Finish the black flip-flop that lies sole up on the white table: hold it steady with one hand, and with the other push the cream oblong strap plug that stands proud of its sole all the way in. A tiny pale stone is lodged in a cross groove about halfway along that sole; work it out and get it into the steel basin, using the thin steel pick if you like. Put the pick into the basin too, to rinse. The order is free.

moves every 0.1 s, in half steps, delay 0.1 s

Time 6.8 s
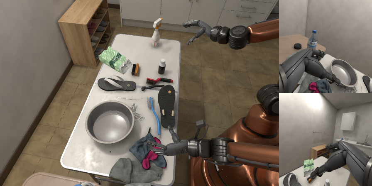C553 R556617423420558514488462592081t513490603i518589604m503590605r489590602e670581384 L521656316450543575581491559081t513510603i518411604m503411605r489410602e607581261

hold
Rt506503501i500503499m500501500
Rt531522501i501508497m500508499r500503499
Rt549548489i503521488m500519496r499511496
Rt544570472i504527481m500530487r497524487
Rt512577460i504524481m500529483r496526483
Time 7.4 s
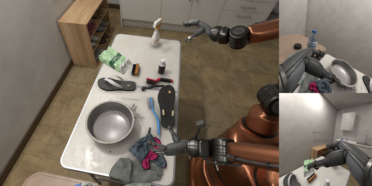C553 R556617423420558514488462592078t540507604i519597601m503598605r489593601e670581384 L521656316450543575581491559081t513510603i518411604m503411605r489410602e607581261

Rt490556467i502514486m500516489r497519486
Rt482531482i501503497m501508493r498507493
Rt489509496i499497503
Rt494496505i494479517m500485510r500490508
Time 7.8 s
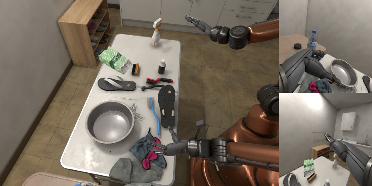C553 R556617423420558514488462592030t557580566i522619584m503624590r486618585e670581384 L521656316450543575581491559081t513510603i518411604m503411605r489410602e607581261

Rt492483510i492451523m499439513r502456516
Rt484471510i494433517m501415486r505424497
Rt475463501i497445507m502430463r506427465
Rt476468495i500468499m503467460r505457456
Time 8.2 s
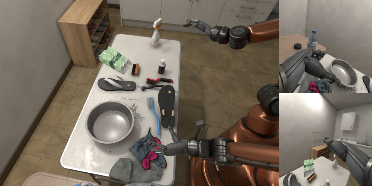C553 R556617423420558514488462592001t546575572i515588604m503589605r486593599e670581384 L521656316450543575581491559081t513510603i518411604m503411605r489410602e607581261

Rt483480494
Rt491489496
Rt498497498r500500496 Lt500499500i500501500m500501500r500501500
R499502498502498499500t498497499i500497499r500500498 L501502502t500489501i500512501m500512500r500512500
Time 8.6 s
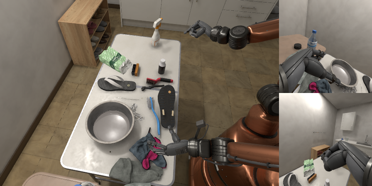C553 R556617423420558514488462592000t520540569i514545606m505537563r492534557e670581384 L521656316450543575581491559081t513510603i518411604m503411605r489410602e607581261

R498508496504494498500i500496499 L503506505497502499500i500514501
R496518493505488497500i500496499 L504510509496504500500t500486501i500513501m500512500r500512500
R496528491506482495500 L505512511496504500500t500488500i500511500m500512500r500512500
R494538487510476493500 L507516514495506498500t500488500i500511500m500512500r500512500
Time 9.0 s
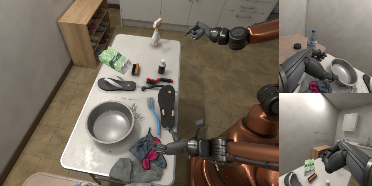C553 R555619422420559511484460590000t518537568i514542605m506537563r492534555e670581384 L521657317451544575581492558064t513499605i518424606m503422605r489422602e606582262

R494546483514472491500 L510520520492506497500t500488500i500510500m500512500r500512500
R493550481515470490500 L511526523490508498500t500498500i500500499m500501500r500506500
R491550482515470490500 L512528525490510498500t500490499i500504499m500502499r500506500
R490550480515468490500 L512532530488510499500t500497500i500504500m500505500r500504500
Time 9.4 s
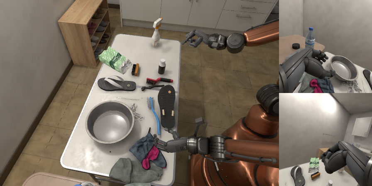C553 R554628418422563501464454581000t518537568i514540605m506537563r492534555e669582387 L523662320456549575584494554039t513487605i518435606m503435605r490435602e603582265

R490550480515468490500 L513534531487512500500m500505500
R491550482515468490500 L516536532486512498500t500499500m500505500
R491550482516470492500 L516538532488512497500t501490498i500505499m500502499
R491550482516470492500 L515538535488512497500t501480495i500510498m500504499
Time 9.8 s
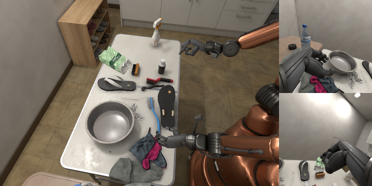C553 R552639414427568491443448564000t518537568i514540605m506537563r492534555e664583391 L527669327462557573588498547032t513483605i518439606m503438605r490439602e599584270

R489548481515468490500 L515538535486512498500t500501500i500499500m500501500
R489546481515468490500 L517538534486512498500i500497501m500500501
R490546480515468490500 L517538534486512498500
R490548480515468490500 L515536535487512495500i500498500
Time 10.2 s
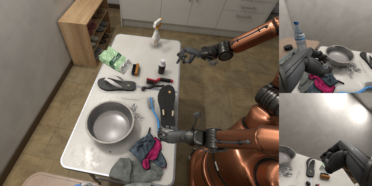C553 R550650409435574483427446543000t518537568i514540605m506537563r492534555e654582392 L530678334470565570592501539023t513477603i518441605m503440605r490439602e594587278

R490548480515468490500 L515538535487512495500
R489548481516468492500 L517538534486512498500
R489548481516468492500 L517538534486512498500
R489548478515468490500 L515538535486512498500
